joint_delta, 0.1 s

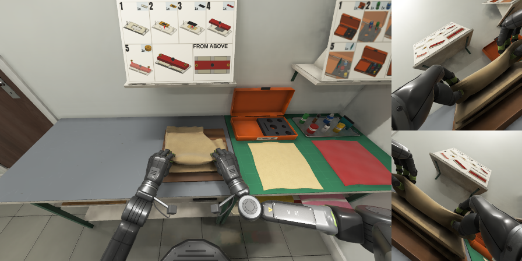R joints 40 47 -87 120 -61 -60 106, 448 -81 80, 79 27 -55, 52 18 83, 4, tips 16 39 124, 22 58 126, 4 58 125, -12 53 122, -28 53 109. L joints -13 11 -16 122 -14 -11 19, 444 102 81, 80 -23 -55, -53 16 -83, 5, tips 18 -38 123, 22 -58 126, 4 -57 125, -13 -53 122, -28 -53 109. Torso joints 270. Base. Head 0 41. Camera 103 -1 583, 71 0 -70, 0 -100 0

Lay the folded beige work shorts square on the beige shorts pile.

R498501499501500500499496t501520492i498485494m500493497r500499499 L497502500500501498501495t500480492i498514495m500507497r500501500l500500500 B500500500 E501500
